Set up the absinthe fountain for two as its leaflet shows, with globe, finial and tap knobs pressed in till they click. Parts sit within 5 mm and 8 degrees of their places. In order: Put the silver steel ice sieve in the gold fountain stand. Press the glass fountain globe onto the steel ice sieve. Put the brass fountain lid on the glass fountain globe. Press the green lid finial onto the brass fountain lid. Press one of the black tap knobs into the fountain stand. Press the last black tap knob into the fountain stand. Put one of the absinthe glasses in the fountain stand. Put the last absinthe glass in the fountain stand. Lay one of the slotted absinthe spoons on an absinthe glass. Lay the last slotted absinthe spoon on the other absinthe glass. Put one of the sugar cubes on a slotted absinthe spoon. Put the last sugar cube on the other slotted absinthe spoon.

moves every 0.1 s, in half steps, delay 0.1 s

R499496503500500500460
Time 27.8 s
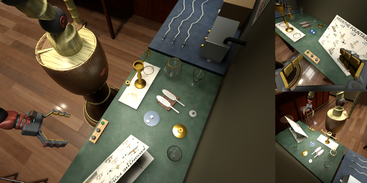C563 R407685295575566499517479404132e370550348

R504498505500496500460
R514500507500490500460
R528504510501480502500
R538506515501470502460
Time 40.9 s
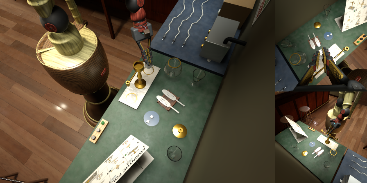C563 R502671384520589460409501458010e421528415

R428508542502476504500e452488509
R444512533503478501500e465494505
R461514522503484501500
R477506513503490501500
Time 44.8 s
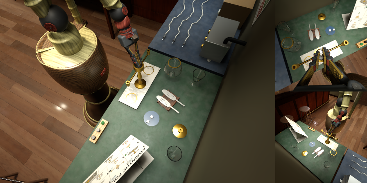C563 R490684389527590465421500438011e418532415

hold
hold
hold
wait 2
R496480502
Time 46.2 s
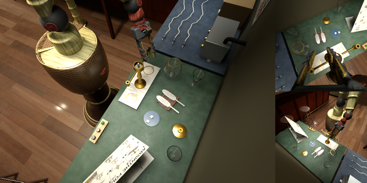C563 R509680396527589462419500442048e431533418

R576538538496504495540
R572546544495504493540
R565554549495504493540
R553556552493504494540
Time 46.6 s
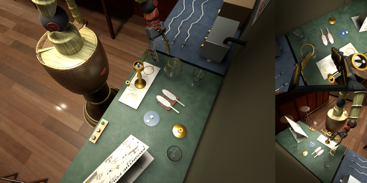C563 R527689404527587458416500445084e447543424

R542554550495504493539
R529546544496502495500
R520538533497502497500
R513524523498500496500
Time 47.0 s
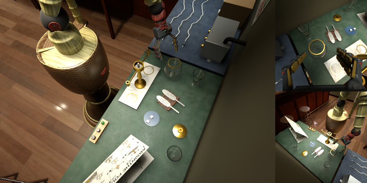C563 R537701415528584453415499448119e459556433

R505514513
R500504506501500497500
hold
hold
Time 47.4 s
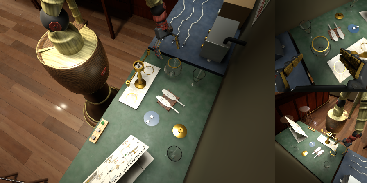C563 R539705418529583452414500448132e462560436

hold
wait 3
R503512490
R508530484
R511544478
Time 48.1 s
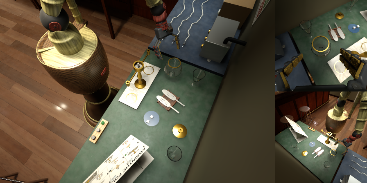C563 R540707417529583452414500448132e465563435

R513546478
R512546476
R510544477
R509544475
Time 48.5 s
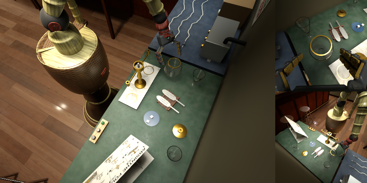C563 R543716413529583452414500449132e469569434

R512544476
R512544476
R510542477
R506532483
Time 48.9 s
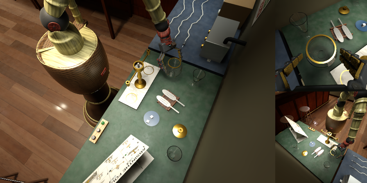C563 R546728408529583452414500449132e476579431

R502520488
R500506494
hold
hold
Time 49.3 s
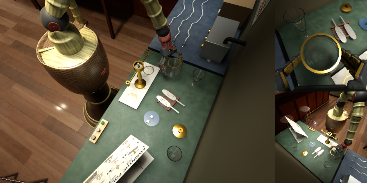C563 R547732406529583452414500449132e477582431

R497496499500498500460
R497496499500498500460
R497496499500500500460
hold
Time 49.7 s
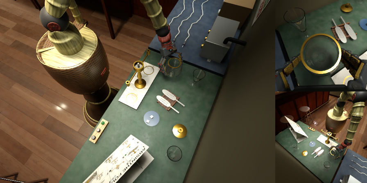C563 R547732406529583453415500448132e477582430

hold
R497496499500500500460
R497496499500500500460
R497496499500500500490
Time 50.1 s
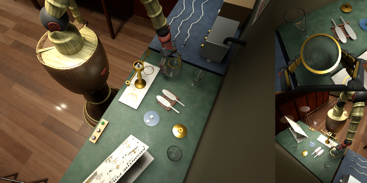C563 R547732406529583452415500448120e477582430

R497496499500500500490
R497498499500500500490
hold
hold
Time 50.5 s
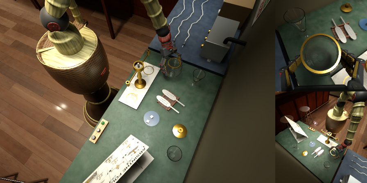C563 R547732406529583452415500448120e477582430

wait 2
R497478499
R497458497
R492434497
R480420493
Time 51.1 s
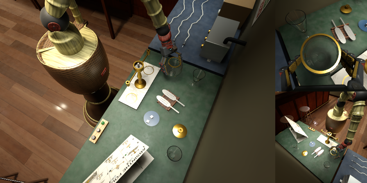C563 R547727406529583453415500448120e474576430

R464410486500498500500
R451406481500496500500
R443408476500496500500
R441408476501496502500
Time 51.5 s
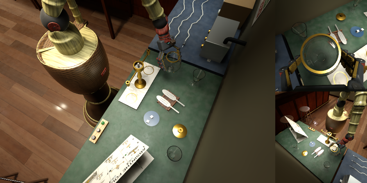C563 R540709403531583454416501446120e462560426

R441410476501496502500
R442410478501496502500
R440410479501494502500
R439408482502494504500
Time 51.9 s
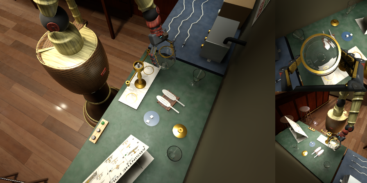C563 R528691398532584456418501443120e445544422

R439408482502494504500
R438410484502496504500
R433414484501496502500
R429420484501496502500
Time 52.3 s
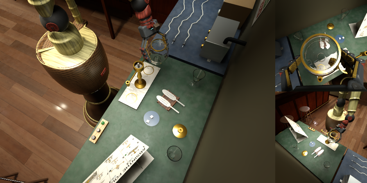C563 R517676395533585458421500439120e430533419

R421440480498498501500
R417462477497500499500
R424484477495502498500
R438496480
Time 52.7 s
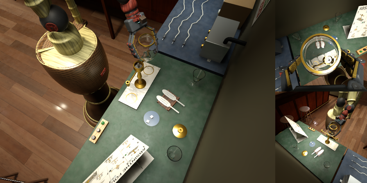C563 R501663391534584459422501437120e409526417

R459502484497500499500
R474500489
hold
R492494497
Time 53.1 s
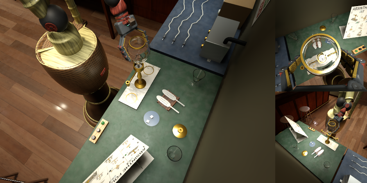C563 R492664388535583457422500437120e402525416

hold
hold
R496496500
hold
hold
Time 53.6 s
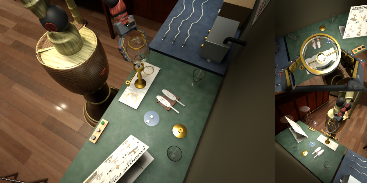C563 R491664388535583457422500438120e401525416

hold
R496508500
R494520500
R494528500
R496524500
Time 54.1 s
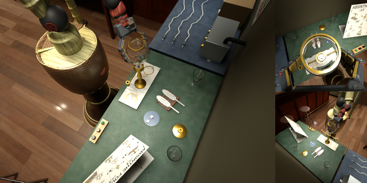C563 R491667388535583457422500438120e403526416

R494524500500502500500
R496520500
R496518500
R496514500
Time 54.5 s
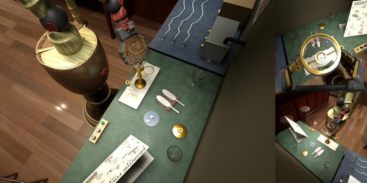C563 R491674388534583456421500438120e408530416

R496506500
hold
hold
R497502499
R497508499
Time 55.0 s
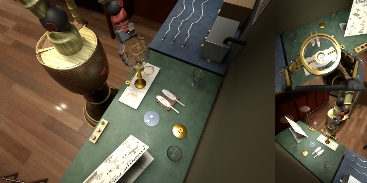C563 R491675388534583456421500438120e408531416

R497510499
R496510500
R494510500
R493516499
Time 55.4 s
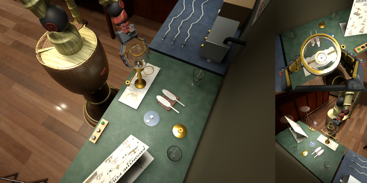C563 R491677388534583456421500438120e410532417

R495522498
R496524500
R494522500501498502500
R496518500
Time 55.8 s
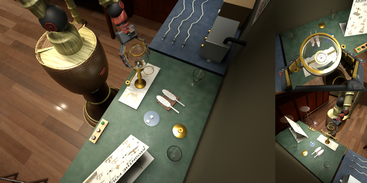C563 R491678388535583456421500439120e412533417

R494514500
hold
hold
R496504500
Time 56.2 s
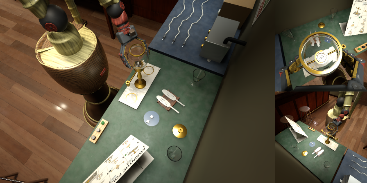C563 R491679388534583455421500439120e412533417

R497498499503498501512
hold
R497496499
hold
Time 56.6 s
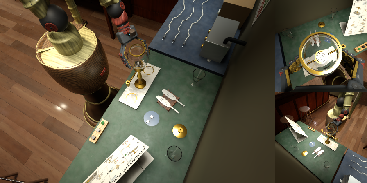C563 R491679388534583456421499439120e412533417

hold
hold
hold
hold
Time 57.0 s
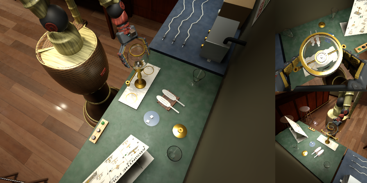C563 R491679388534583456421500438132e412533417

hold
hold
R490482508
R483462518
R474442528
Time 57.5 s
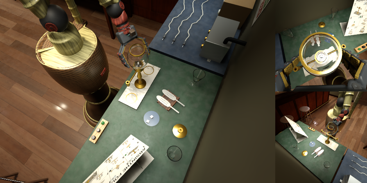C563 R491678388534583456421500438132e410532417

R473434528
R488430507503500501500
R511438480503498503460
R540462445506498504460
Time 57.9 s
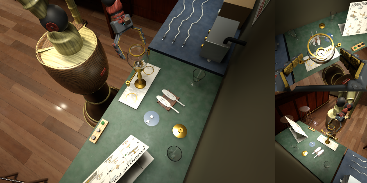C563 R487665393535583457422500438132e398525417

R558488420507500506460
R565504409507500506500
R566510408504500505460
R561518411503500503460
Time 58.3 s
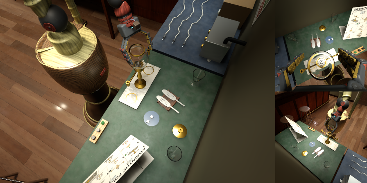C563 R498661379531587462422500437120e407523414

R556528415503500501460
R552542421503500501460
R552554425500500500460
R549566430500500500464
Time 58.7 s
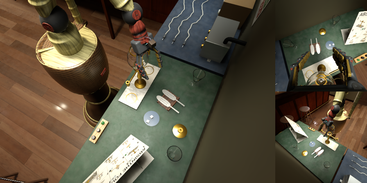C563 R512670359528589465423500437082e430529403

R547572434
R545574434500500500500
R544574437
R544576437
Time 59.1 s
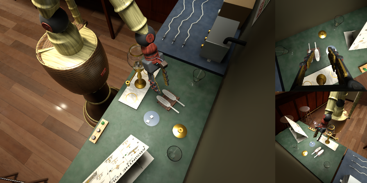C563 R522684346527590466423500437051e443538394

R544576437499500498500
R545574436
R545572434499498498500
R546570432
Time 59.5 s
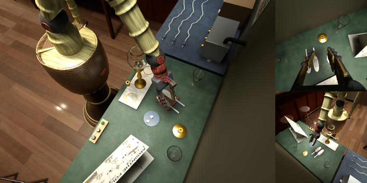C563 R533702331527590466423500437050e460556380

R546570432499498498500
R544568433
R539564437
R534552445
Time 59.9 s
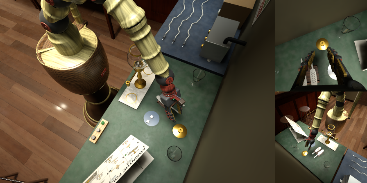C563 R541716319527590467423500436050e468568372

R528540456
R518524471
R509514485
R506504493
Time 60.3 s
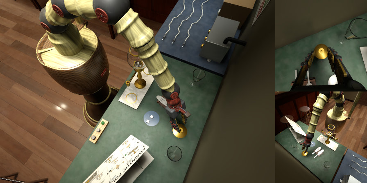C563 R547726308528590467423500436050e474579364

hold
hold
hold
hold
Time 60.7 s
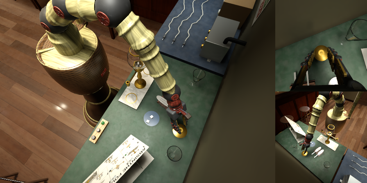C563 R548727307528590467423500436050e475580364

hold
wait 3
R496498506
hold
hold
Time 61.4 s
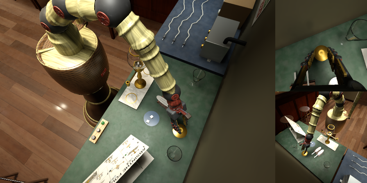C563 R548727308528590466423500436050e475580364

hold
hold
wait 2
R497514499499500498494
R498532494
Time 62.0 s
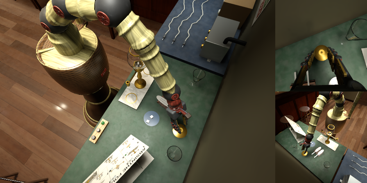C563 R548727308528590466423500436050e475580364

R498544494500500500500
R500538496
R499530498
R497522499
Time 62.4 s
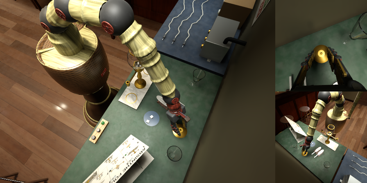C563 R549737306528590467423500436044e477589362

R498510501
hold
hold
R496496502500500500460
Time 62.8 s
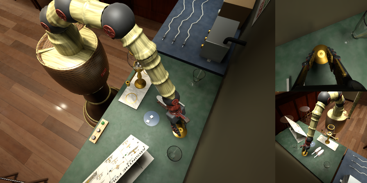C563 R549739306528590466423500436044e477591362

R496496502500500500460
R494498502500500500460
hold
hold
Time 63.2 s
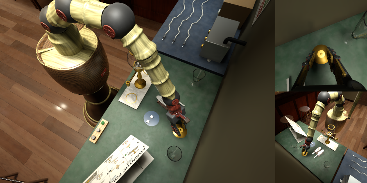C563 R549739306528590467423500436042e477590362

R497496503499500498460
R497498503500500500463
hold
hold
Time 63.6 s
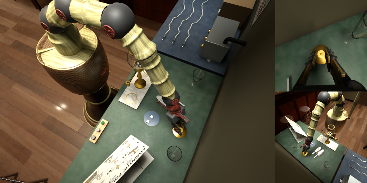C563 R549738306528590467423500436029e477590362

hold
hold
hold
R494478502
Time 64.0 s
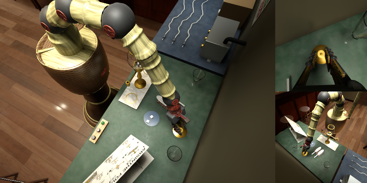C563 R549739306528590467423500436029e477590362

R495456504
R493428509
R483418522
R474410537
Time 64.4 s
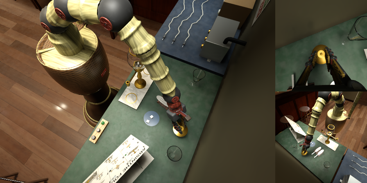C563 R549729307528590467424500436029e476584363

R463410554
R456410563
R457410565500502500500
R456412563
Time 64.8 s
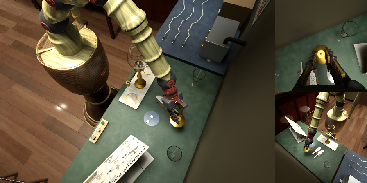C563 R540708319529590466423500436029e465561374

R456414561
R458414560
R458412560501502502500
R458412562
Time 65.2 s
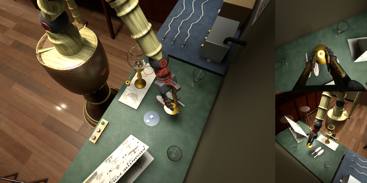C563 R533692330529590466423500436029e457549382

R456412563
R458412560
R459412560501502502500
R459412560
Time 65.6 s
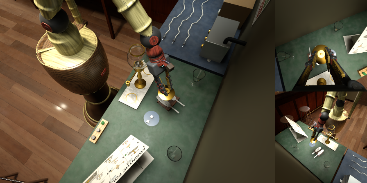C563 R524674342528590465422500437029e443535393

R459410560
R459410560
R457412558503502501500
R456414561
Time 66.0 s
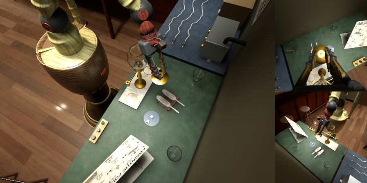C563 R515654357527590465422500438029e421522406

R455418564
R449428570
R443440577
R436456582
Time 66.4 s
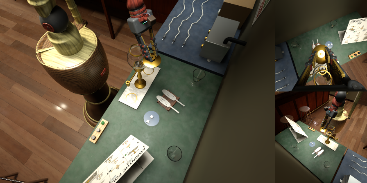C563 R506641369527590465421500438029e406518412

R432472583
R432490582
R436504576
R446512565501498502500e455508496
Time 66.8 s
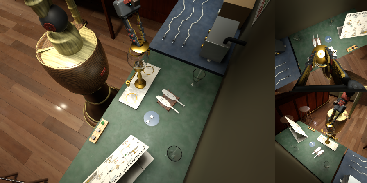C563 R491637389528590465421500438029e385517416

R456514550e467512494
R469512534e479510496
R480506521502500499500
R489502511
